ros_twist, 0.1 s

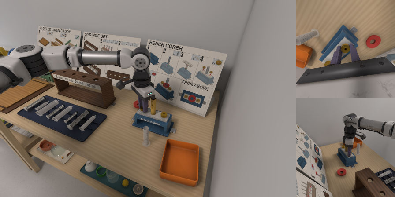R 754 -289 86, 1 0 -100, 62 79 0, 26. Base. Camera 272 -501 529, 74 29 -60, 36 -93 -1

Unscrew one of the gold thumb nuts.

twist: {linear: {x: 0.000, y: 0.001, z: 0.000}, angular: {x: -0.07, y: 0.03, z: 2.12}}
gripper: {position: 0.019}
cmd_vel: {linear: {x: 0.000, y: 0.000}, angular: {z: 0.00}}
